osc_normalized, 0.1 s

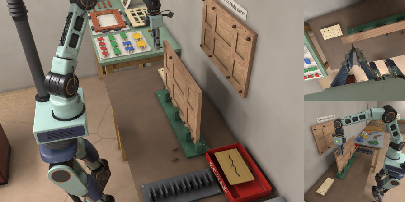R 508 306 1128, 4 1 -100, 7 -100 -1, 12. Base. Camera 199 -1180 1953, 14 77 -62, 98 -21 -5

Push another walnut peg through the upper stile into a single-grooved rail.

[0.000, 0.000, 0.000, 0.000, 0.000, 0.000, 1.00, 0.000, 0.000, 0.000]
